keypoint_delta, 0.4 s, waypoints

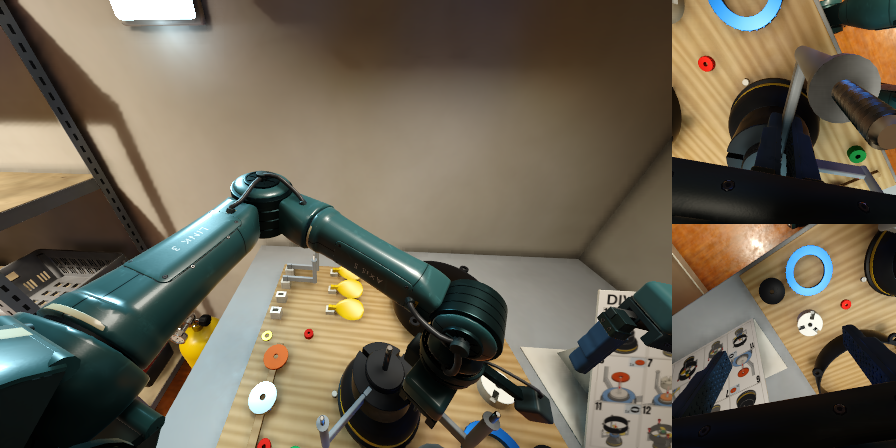R 358 289 120, 0 100 0, -93 0 35, 110. L 138 416 144, 0 100 0, -75 0 -66, 7. Base. Camera 582, 0 54 84, 100 0 0

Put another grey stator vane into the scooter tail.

R500500500 L500503501505499504495499495 B500500500
